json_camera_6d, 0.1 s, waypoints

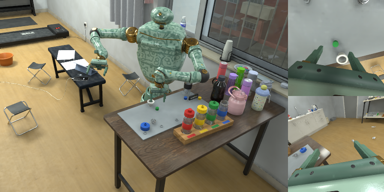R -336 -160 1824, -12 76 -64, -99 -10 7, 110. L 96 29 1830, -6 84 54, -100 -1 -10, 81. Base. Camera 1840, 6 -84 -54
{"right": {"position": [-0.336, -0.160, 1.824], "rotation": [0.012, -0.648, -0.762, -0.992, -0.103, 0.072], "gripper": 0.110}, "left": {"position": [0.096, 0.029, 1.830], "rotation": [0.073, 0.543, -0.837, -0.995, -0.013, -0.096], "gripper": 0.081}, "base": [0.000, 0.000, 0.000]}

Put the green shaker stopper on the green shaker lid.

{"right": {"position": [-0.336, -0.159, 1.823], "rotation": [0.016, -0.648, -0.762, -0.993, -0.100, 0.064], "gripper": 0.110}, "left": {"position": [0.096, 0.037, 1.835], "rotation": [0.072, 0.541, -0.838, -0.995, -0.017, -0.096], "gripper": 0.081}, "base": [0.000, 0.000, 0.000]}
